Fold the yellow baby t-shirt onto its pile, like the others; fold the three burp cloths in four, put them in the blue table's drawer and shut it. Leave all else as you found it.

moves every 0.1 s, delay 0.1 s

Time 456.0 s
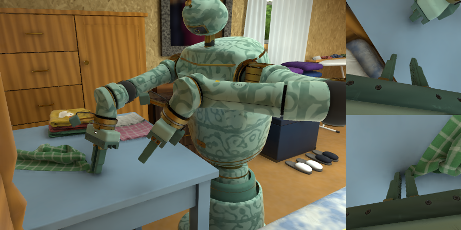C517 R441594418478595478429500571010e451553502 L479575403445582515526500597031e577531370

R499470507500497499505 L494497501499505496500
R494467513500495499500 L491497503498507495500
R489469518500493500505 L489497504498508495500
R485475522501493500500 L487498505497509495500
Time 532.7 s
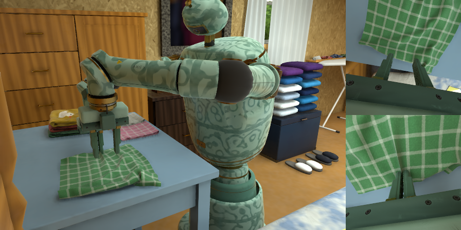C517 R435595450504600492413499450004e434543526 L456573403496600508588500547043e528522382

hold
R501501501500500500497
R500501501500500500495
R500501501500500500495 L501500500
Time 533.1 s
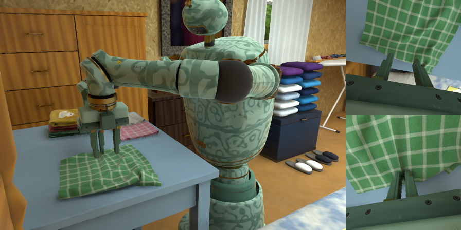C517 R435595450504600492414499450003e434543526 L455573403496600508588500547043e528522382

hold
hold
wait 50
R499496501501500500500 L500499501
R497492501501500499500
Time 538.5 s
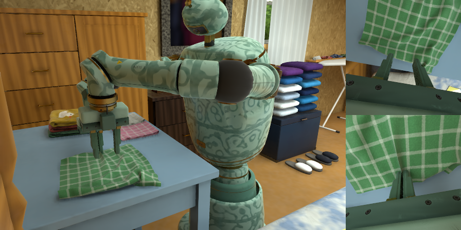C517 R435595450504600492414499450003e434543526 L456573403496600508588500547043e528522381

R491492502 L498500503
R485494503 L496501504499499500500
R481497506 L494501504
R480498509 L494501504500498500500
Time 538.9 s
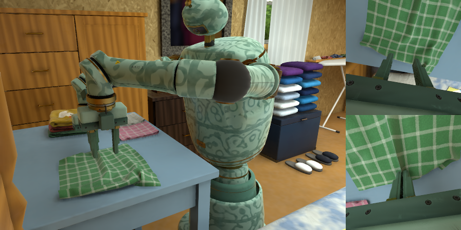C517 R429592451505600493414500450003e433541527 L454573404496600507588500548043e526522383

R481499512 L494501505
R483499514 L495502506500499500497
R485500517 L495502506
R486500518 L495502506500499500500
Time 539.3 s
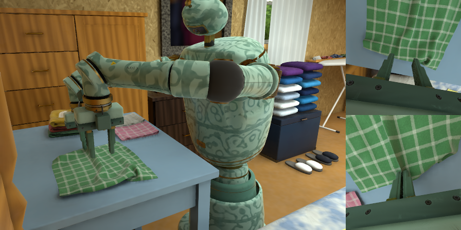C517 R421592457505600493413500450003e432542532 L451574406496600507587500549040e523522384

R486499518 L495501506
R487499518 L496501506
R488499518 L496502506
R488500519 L496502507
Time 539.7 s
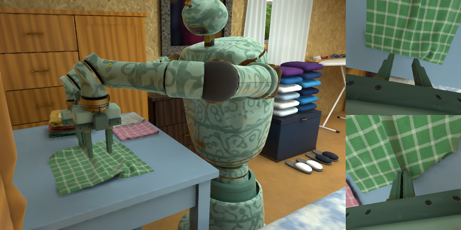C517 R416592464505600493414500450003e430542538 L449575408496600508587500550040e521523386

R489500518 L496502507
R491500516 L496501506
R493500512 L497501504
R495500509 L499500503
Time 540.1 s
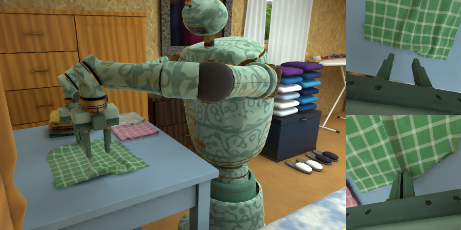C517 R411592471505600493413500450003e429542544 L447576411496600507587500550040e519523387

L500500502
hold
hold
hold
hold
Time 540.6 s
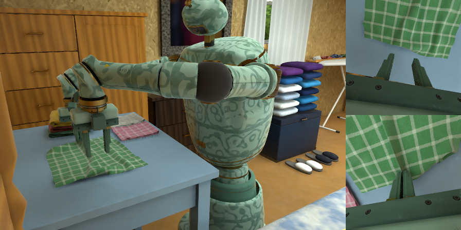C517 R411592472505600493413500450003e429542545 L447576411496600508587500550040e519523387

R499499504 L500500503
R497499507 L500502507
R495499510 L499503512
R494499512 L498504514
R494499514 L498505515500500501500
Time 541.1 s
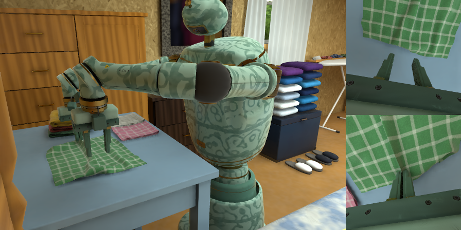C517 R409592475505600493413500450003e429542548 L447577414496600507587500550040e517524389

R494499514 L498505516
R495499513 L498504514
R495500511 L499504512
R496500509 L499503510
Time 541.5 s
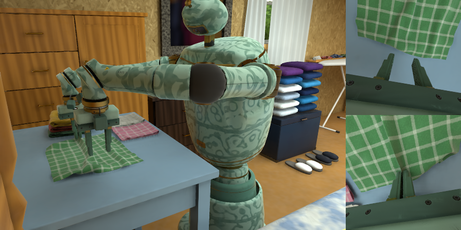C517 R407592480505600493413500450003e429543551 L446579419495600507587500550040e516524390

R498500506 L499502507
R499500504 L500501504
hold
hold
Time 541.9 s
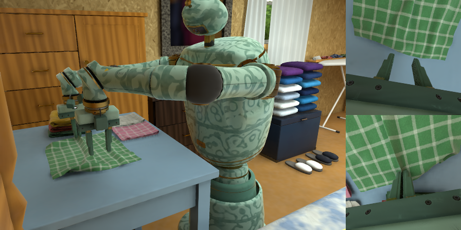C517 R406592483505600493414500450003e429543553 L445580423495600508587500550040e515525391

R501499500
L500500501
L498503503500499500500
L497508505500498500500
L496514507500498500500
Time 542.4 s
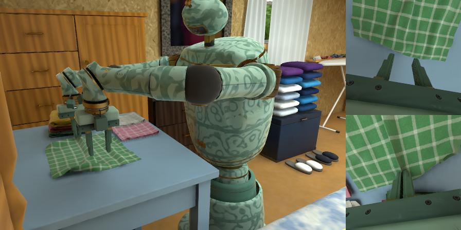C517 R406592482505600493413500450003e429543553 L444582424495600507586500551040e514526392

L495518508500498500500
L496518506500497500500
L499518504
L500514501500498500500
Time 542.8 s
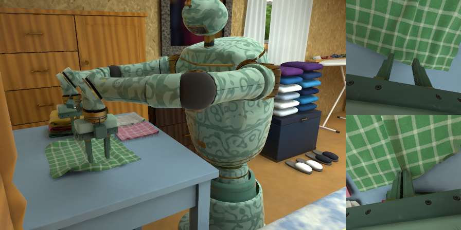C517 R406592482505600493413500450003e429543553 L443590426495600507584500554040e511530393

L500510500
L500505500
hold
hold
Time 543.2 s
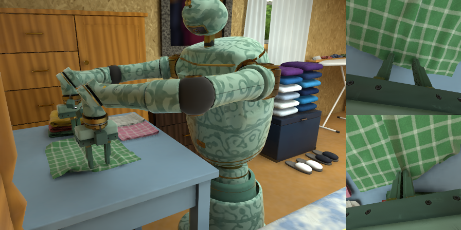C517 R406592482505600493413500450003e429543553 L443593426495600507584500555040e511532394

hold
L501501501
L501505501
L501507501
L500505500
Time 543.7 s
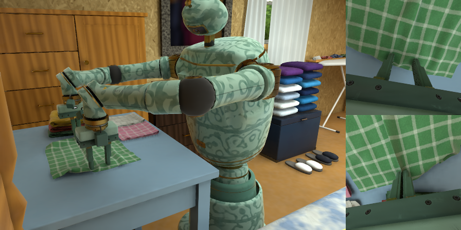C517 R406592482505600493413500450003e429543553 L443594426495600507584500555040e511532394

L500504501
hold
hold
L501503500
L501503500500501500494
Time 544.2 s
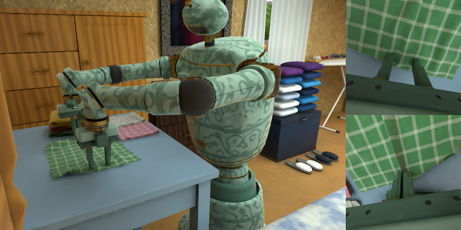C517 R406592482505600493413500450003e429543553 L443594426495600507584501555040e511533394

hold
hold
L501503501501500499497
hold
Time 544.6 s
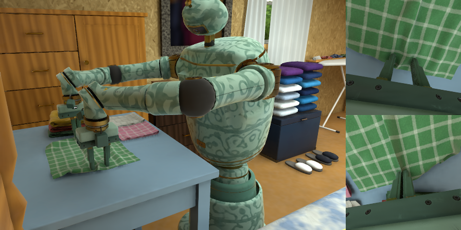C517 R406592483505600493413500450003e429543553 L443594426495600507584501554031e511533394

hold
L501504501500500500495
hold
L501503501501500499500
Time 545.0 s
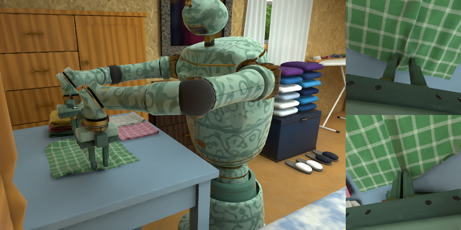C517 R406592483505600493413500450003e429543553 L443594426494600506584501554026e511533394

hold
L501503501501500499493
hold
hold
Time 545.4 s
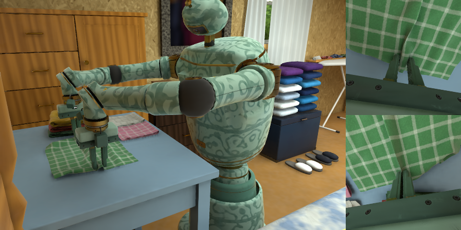C517 R406592483505600493413500450003e429543553 L442594426495600507584501555019e511533394

hold
L502504501500500500494
hold
hold
L501503500501500499500
